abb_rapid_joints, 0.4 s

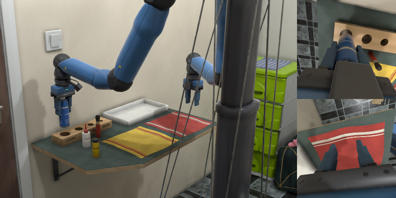R joints 30 -10 108 0 -98 -119, 335 -361 890, 0 0 -100, -100 2 0, 46. L joints 5 23 78 1 -96 -5, 590 263 947, 8 0 -100, 1 -100 0, 44. Torso joints 805. Base. Camera -780 1238 1547, 63 -71 -31, -75 -66 0
T_ROB_R: MoveAbsJ [29.7,-10.0,108.1,0.1,-98.2,-118.5], vmax, fine, tool0;
T_ROB_R: g_MoveTo 45.6;
T_ROB_L: MoveAbsJ [5.5,22.9,77.5,0.5,-95.8,-5.1], vmax, fine, tool0;
T_ROB_L: g_MoveTo 44.2;
Set_torso [805.0];
Set_base [0.0,0.0,0.0];

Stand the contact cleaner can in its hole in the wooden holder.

T_ROB_R: MoveAbsJ [29.8,-10.0,108.2,0.1,-98.2,-118.5], vmax, fine, tool0;
T_ROB_L: MoveAbsJ [5.5,22.5,73.2,0.5,-90.7,-5.1], vmax, fine, tool0;
T_ROB_L: g_MoveTo 33.0;
Set_base [-0.1,0.1,0.0];
